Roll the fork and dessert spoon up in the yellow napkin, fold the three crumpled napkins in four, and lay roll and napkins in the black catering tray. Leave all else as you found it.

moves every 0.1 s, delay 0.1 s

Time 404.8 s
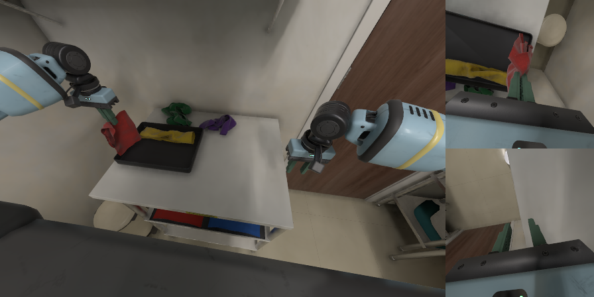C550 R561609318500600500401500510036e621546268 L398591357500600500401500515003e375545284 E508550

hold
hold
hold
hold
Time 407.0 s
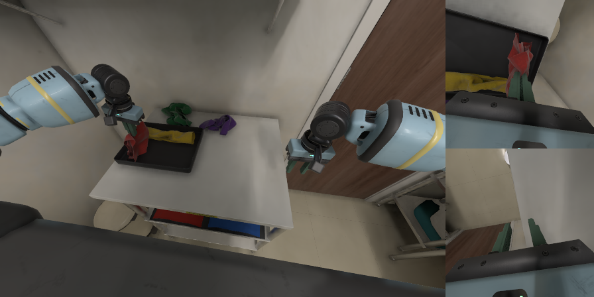C550 R561609318500600500401500510036e621546268 L411604355482598503403482515003e380548289 E508550

L509509499501500505500
L508509499501500505500
L509509499501500505500
L509508499501500505500
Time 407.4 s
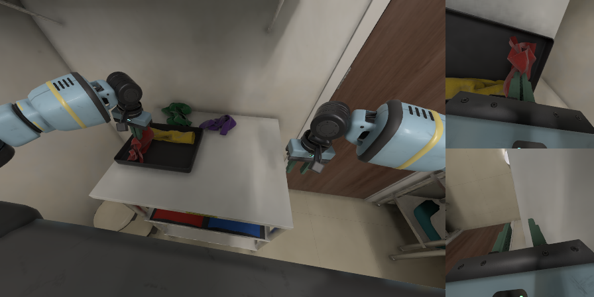C550 R561609318500600500401500510036e621546268 L416608354474596504405474515003e383550292 E508550

L509508498501500505500
L509509498501500505500
L509509499500500505500
L509509499500500505500
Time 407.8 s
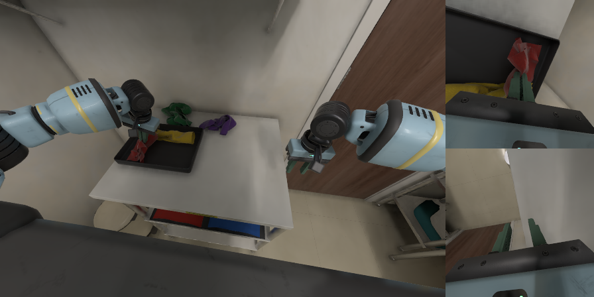C550 R561609318500600500401500510036e621546268 L419612354467594506407466514003e386552294 E508550

L509508499501500506500
L509508498501500506500
L509508498501500506500
L509508499501500506500
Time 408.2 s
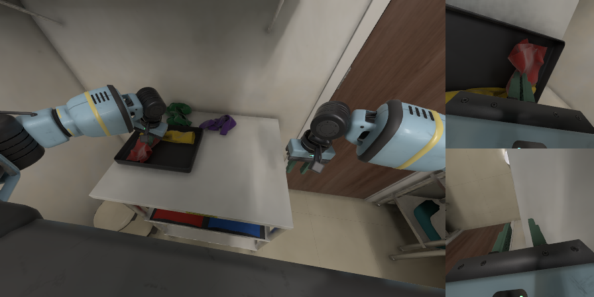C550 R561609318500600500401500510036e621546268 L424616353459591506410458514003e391554297 E508550

L509508499501500506500
L509508498501500506500
L509508498501500506500
L509508499501500506500
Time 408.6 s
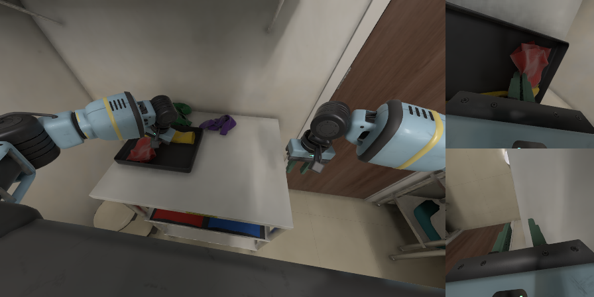C550 R561609318500600500401500510036e621546268 L428619353451587508414450513003e396556300 E508550

L509507499501500507500
L509507499501500506500
L508506499501500505500
L505504499501500504500e509500504
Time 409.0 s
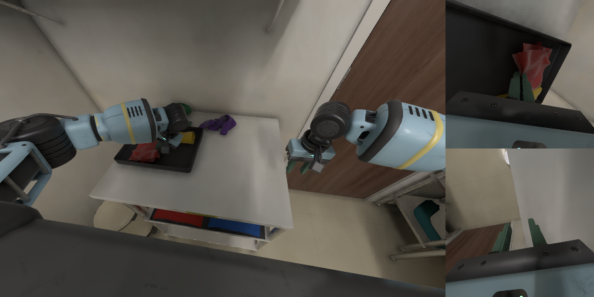C550 R561609318500600500401500510036e621546268 L431622352443582509419442513003e403559303 E508550

L504503499500500503500
hold
hold
hold
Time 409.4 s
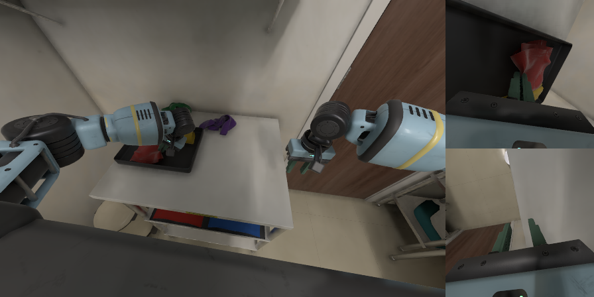C550 R561609318500600500401500510036e621546268 L433624352439579509422439512003e406559304 E508550

hold
L499500500
L497501500
L496501501
L495501501
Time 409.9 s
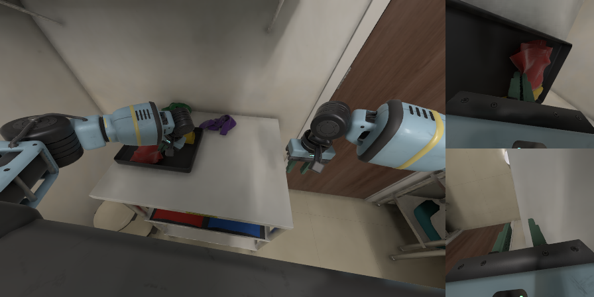C550 R561609318500600500401500510036e621546268 L432624352440579509422439512003e406559304 E508550

L493501501
L492501501
L492501501
L493501501501500501500
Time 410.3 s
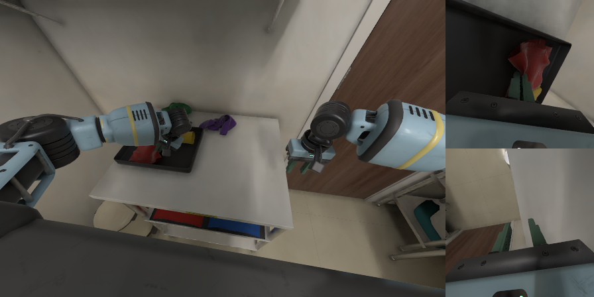C550 R561609318500600500401500510036e621546268 L429624352440579509422439512003e404559303 E508550

L493501501
L494501501
L495501500
L496501500
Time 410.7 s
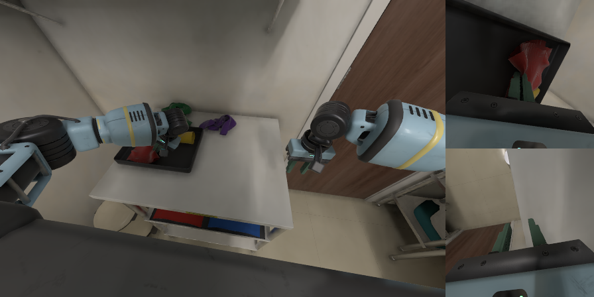C550 R561609318500600500401500510036e621546268 L427625353439579510422438512003e402559303 E508550

hold
hold
hold
L500500500499500500510
L499499500499500500515
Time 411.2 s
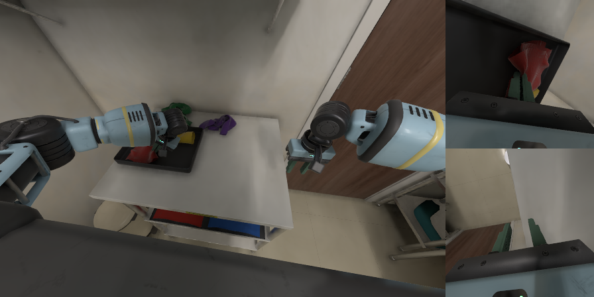C550 R561609318500600500401500510036e621546268 L426625353439579510422438512003e401559302 E508550

L499498501
L498498501500500500508
L498498501
L499498500
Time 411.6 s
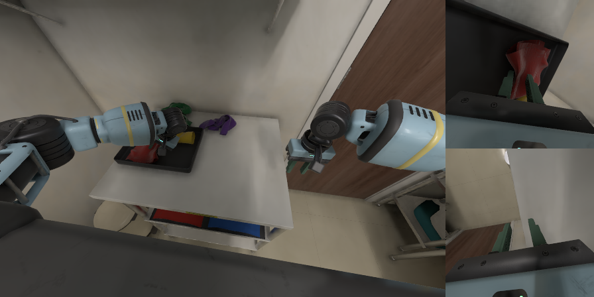C550 R561609318500600500401500510036e621546268 L425624353439579509422438512026e401559302 E508550

hold
hold
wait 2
L503499500500500499500
L506498499500500499503
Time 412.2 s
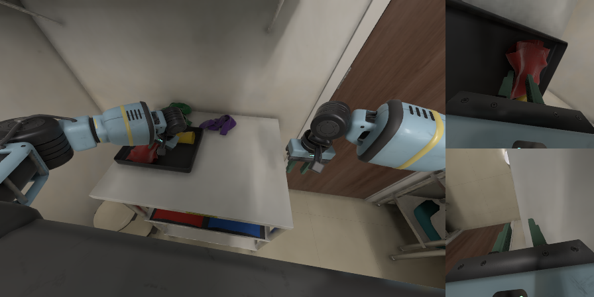C550 R561609318500600500401500510036e621546268 L425624353439579509422438512026e401558302 E508550

L510496498500501499500
L514495498500501498500
L515492499500500496500
L515490498499499495503
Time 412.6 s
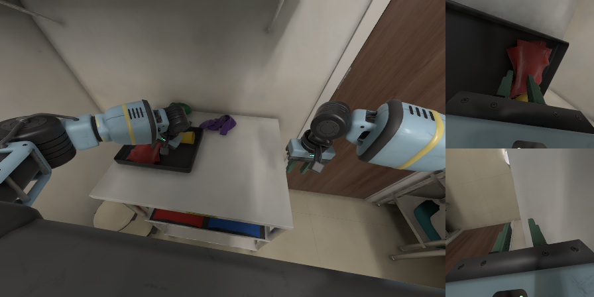C550 R561609318500600500401500510036e621546268 L430622352441580510421441513029e402558303 E508550

L514488498499500493500e499491501
L513486499499500490500
L511483499498500489500
L510483499498500489504
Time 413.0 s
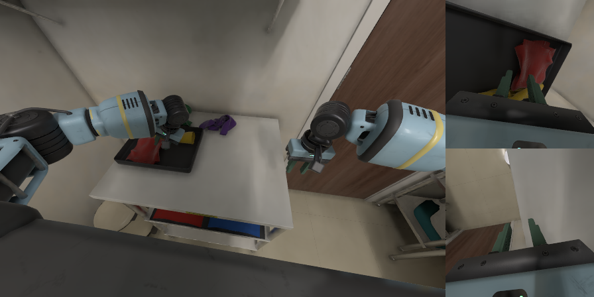C550 R561609318500600500401500510036e621546268 L436616352452587508414451513032e402555303 E508550

L510483500499500488500
L510484501501501487500
L511483501502501487500
L510483501501500488503
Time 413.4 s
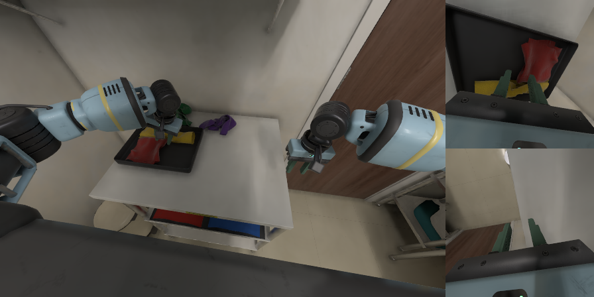C550 R561610318500600500401500510036e621546268 L441609352469595508406468514036e397553301 E508550

L509484501501501489500
L507487501502501490500
L505490501501500492500
L503493501500500494500
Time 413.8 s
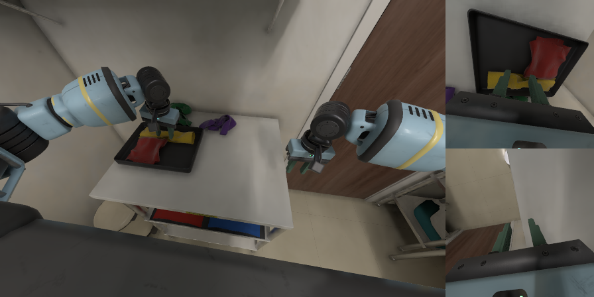C550 R561610318500600500401500510036e621546268 L444602352484598511403483515039e393551299 E508550

L502496501
L501499500
hold
hold
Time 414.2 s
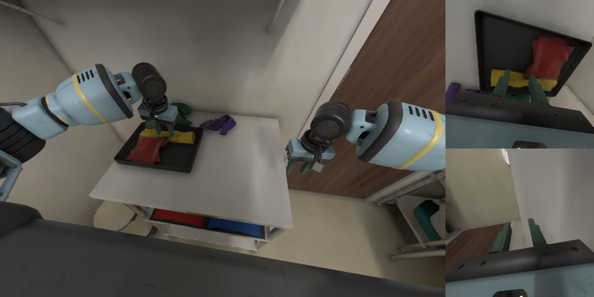C550 R561609318500600500401500510036e621546268 L445601352488599511402487515039e392551298 E508550

L505500502501500500500
L510501505501501499503
L517501508501501498500
L522501510502501497500
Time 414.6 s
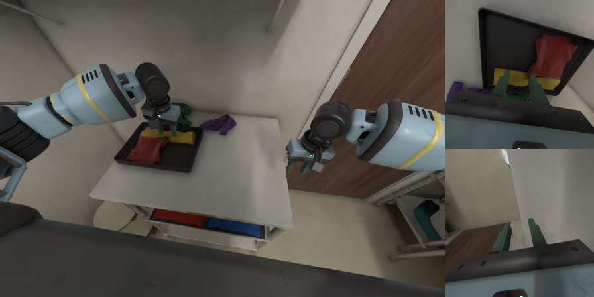C550 R561609318500600500401500510036e621546268 L448601354489599511402487515042e393551299 E508550

L526502512503501496500e516500509
L528504514503502496500e519500510
L530504514502502496500
L530504514502502496503
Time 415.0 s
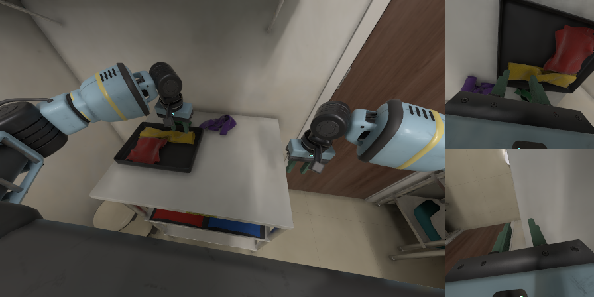C550 R561609318500600500401500510036e621546268 L460602359495599515402492517042e401552303 E508550

L529505515503502496500
L528506515503502496500
L528507514503501496500
L528507514503501496500
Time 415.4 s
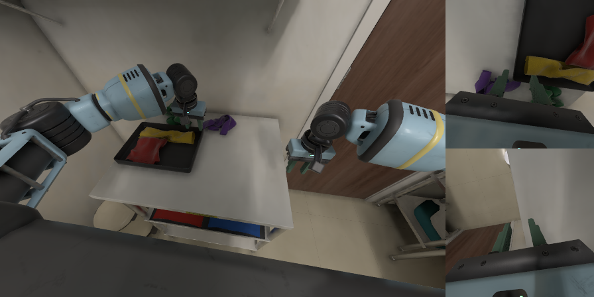C550 R561609318500600500401500510036e621546268 L472604366501598519402497519045e411554307 E508550

L527508515503501498500
L525509515503501499500
L525511515
L524513515502500499503
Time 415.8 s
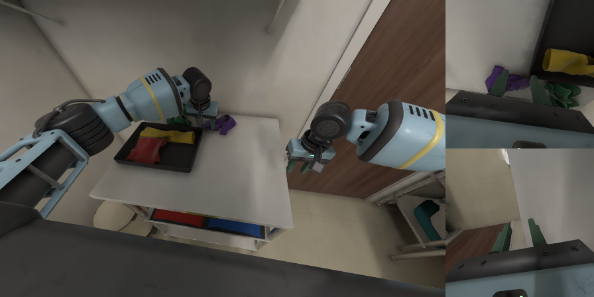C550 R561609318500600500401500510036e621546268 L484608372504597522402500521045e422556309 E508550

L524515515503500499500
L523517515503500500500
L521516513503500500500
L517513511
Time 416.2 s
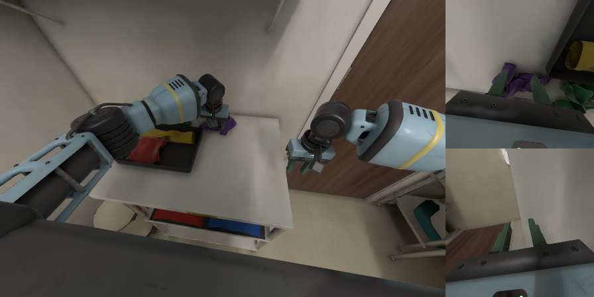C550 R561609318500600500401500510036e621546268 L495615379505597525402500521048e436558310 E508550

L512510509
L509507506501500500500
L505504503
L501501501501500500500
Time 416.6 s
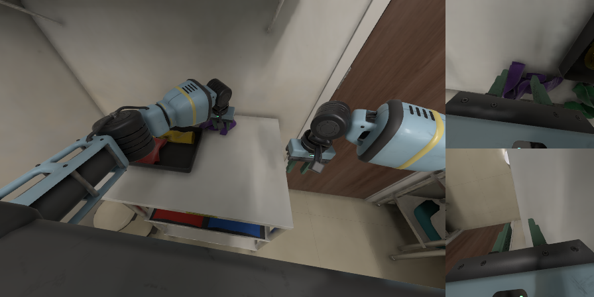C550 R561609318500600500401500510036e621546268 L500619382505596527402500521048e446560309 E508550

hold
hold
L501502500
L501504501
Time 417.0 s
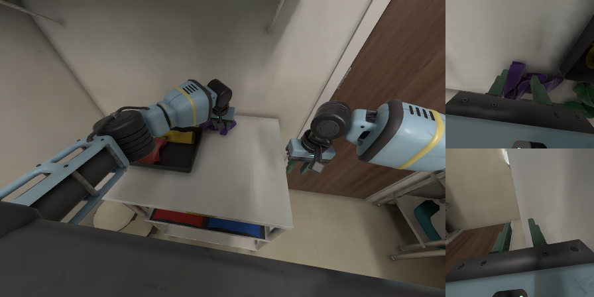C550 R561609318500600500401500510036e621546268 L500619382505596527402499521048e446560309 E508550

L501505501
L501506501
L502508502
L503509502500500499500
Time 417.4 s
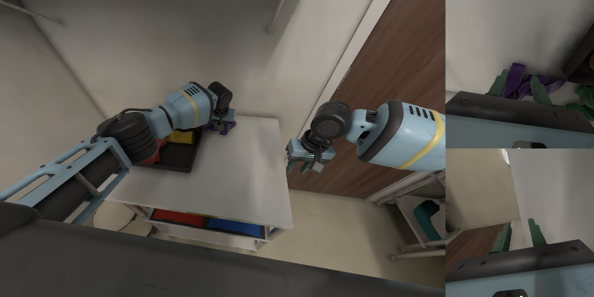C550 R561609318500600500401500510036e621546268 L500622383505596527402499521048e448561309 E508550

L502509502
L501510502
L502509502
L502507501
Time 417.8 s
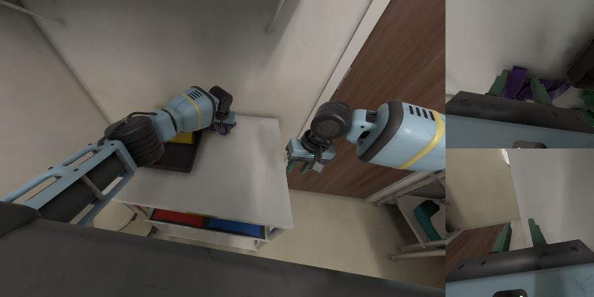C550 R561609318500600500401500510036e621546268 L501626384506596527402500521048e451563308 E508550

L501505501
L501504501
hold
hold
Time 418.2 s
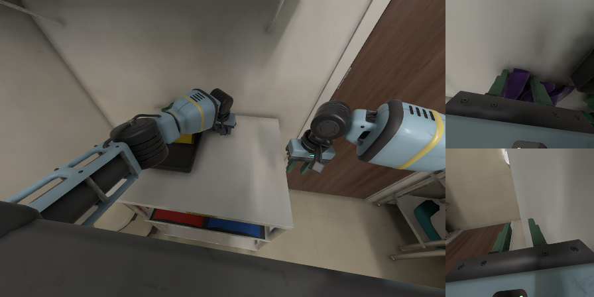C550 R561609318500600500401500510036e621546268 L502628384506596527402500521048e454563307 E508550

hold
L499500500500500500487
hold
hold
hold
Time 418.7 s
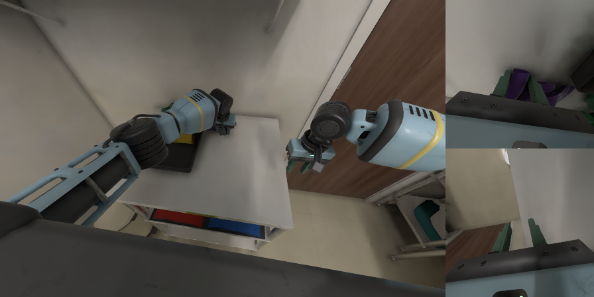C550 R561609318500600500401500510036e621546268 L501628384506596527402500521035e453563307 E508550

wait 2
L501500500500500500490
hold
L500500500
L499500500500499500497
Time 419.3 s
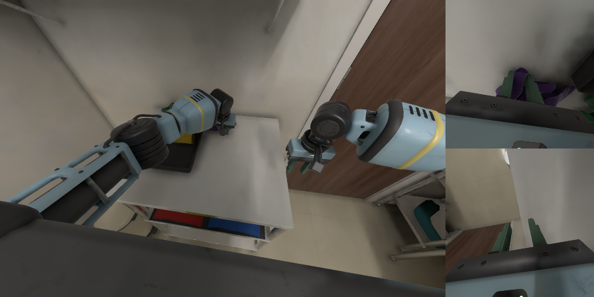C550 R561609318500600500401500510036e621546268 L502628384506596527402500521025e454563307 E508550

hold
L500500500500500500500
L500500500500500500490
hold
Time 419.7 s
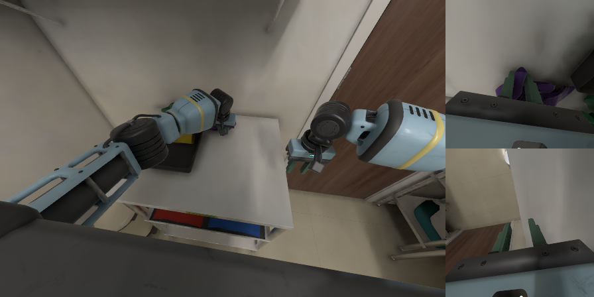C550 R561609318500600500401500510036e621546268 L501628384506596527402500520015e454563307 E508550

hold
hold
L500500500500500500493
L500500500500500500493
L500500500500500500495
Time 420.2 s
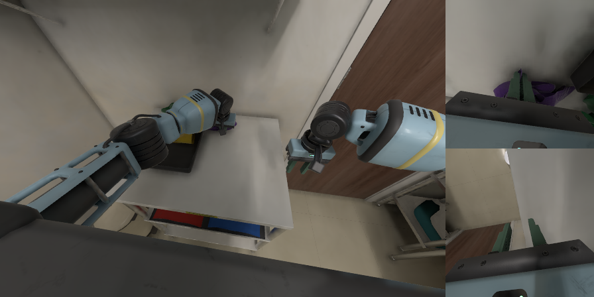C550 R561609318500600500401500510036e621546268 L501628384506596527402500520004e453563307 E508550

hold
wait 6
L502496498
L504491496e494493503
L505485493
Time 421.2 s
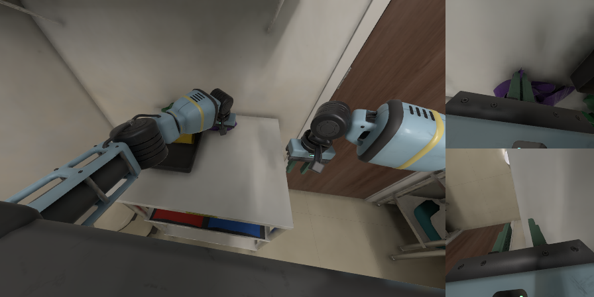C550 R561609318500600500401500510036e621546268 L502627384506596527402500520002e453563307 E508550

L506480489500501500500
L507475486
L508473484
L507472483501500500500
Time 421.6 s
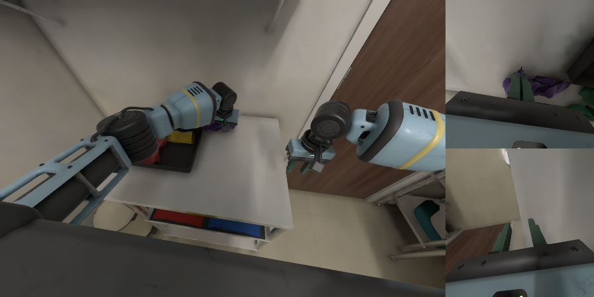C550 R561609318500600500401500510036e621546268 L504619379506596528402500521002e447559309 E508550

L505472483
L504473482501499500500
L504473481502499499500
L504473480502499499500
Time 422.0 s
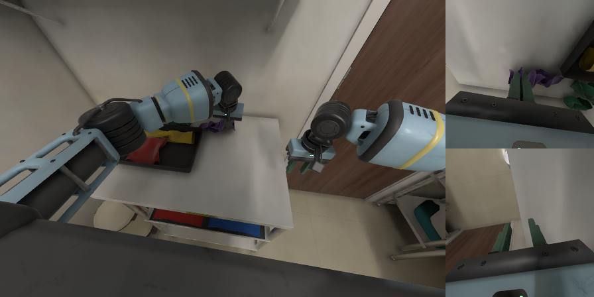C550 R561609318500600500401500510036e621546268 L507608373506595529402500520002e441555311 E508550

L503474479501499500500e490486502
L502474479501499500500
L502475479502499500500
L501474479502498500500
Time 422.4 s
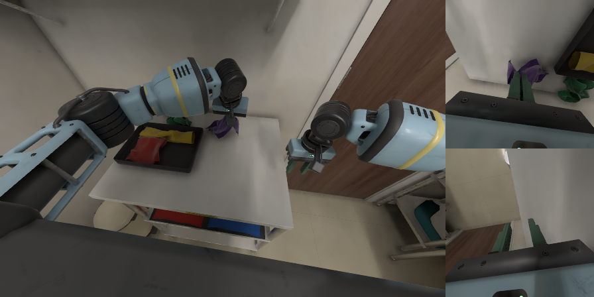C550 R561609318500600500401500510036e621546268 L508595362506594533402500519002e436550311 E508550

L501474478502498500500
L500474479502499499500
L499474479502499499500
L499473479502499500500e494484499
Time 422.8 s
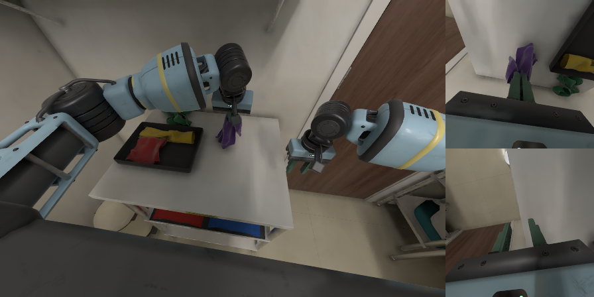C550 R561609318500600500401500510036e621546268 L508583353506593536401500516002e432545312 E508550

L499473480502500500500
L498473481503500500500
L498475480503500500500
L498473480503500499500
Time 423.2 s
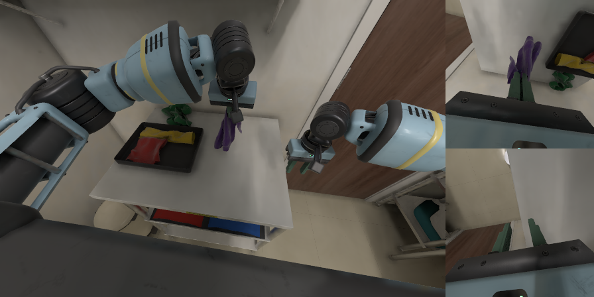C550 R561610318500600500401500510036e621546268 L508572344506591540401500516002e430539312 E508550

L498473480502500499500e499484499
L498473480503500500500e498474497
L499472480503500500500e497469495
L498471480503500499500e495464492
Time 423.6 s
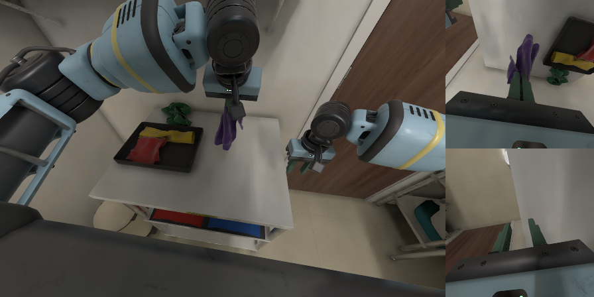C550 R561609318500600500401500510036e621546268 L507561336507590544401500516002e429531310 E508550

L497474480503500499500e495468492
L497473481503500500500e496468490
L498475481502500500500e498471490
L498474482502500499500e499477491
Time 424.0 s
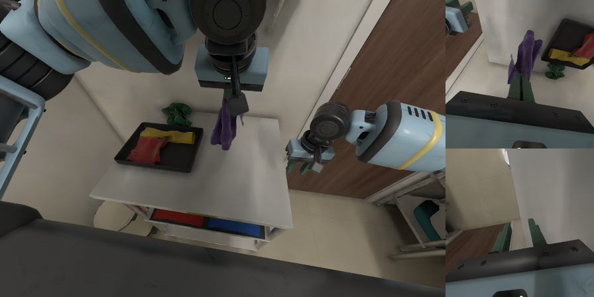C550 R561610318500600499401500510036e621546268 L506548327508587549401500516002e427517307 E508550

L498478484502500500500e498478491
L498485489502500500500e498481491
L499488492e498484492
L499496496e499493496
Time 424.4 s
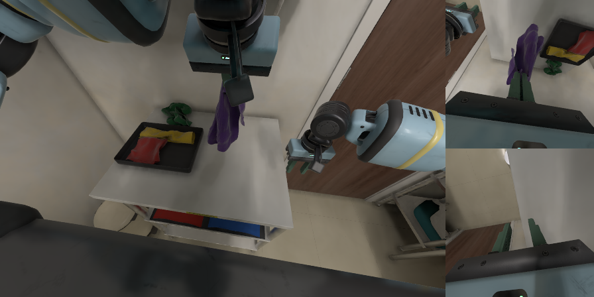C550 R561609318500600500401500510036e621546268 L505538320508585552401500516002e426507303 E508550

hold
hold
hold
hold
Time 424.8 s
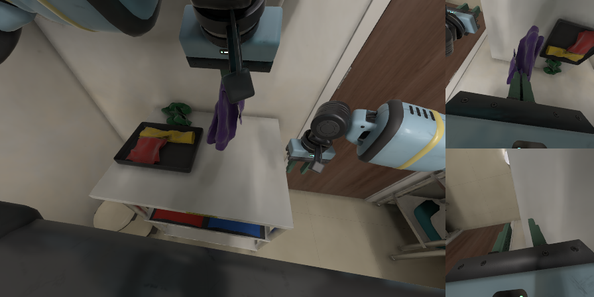C550 R561609318500600500401500510036e621546268 L505537319508585552401500516002e425505302 E508550

hold
hold
hold
hold
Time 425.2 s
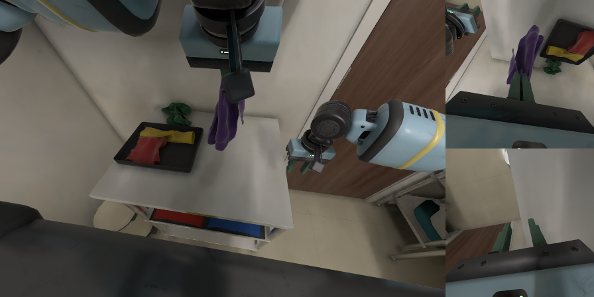C550 R561609318500600500401500510036e621546268 L505537319508585552401500516002e425505302 E508550

hold
hold
hold
hold
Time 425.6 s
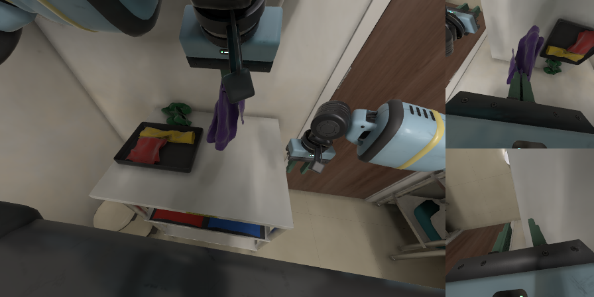C550 R561609318500600500401500510036e621546268 L505537319508585552401500516002e425505302 E508550

hold
hold
hold
hold
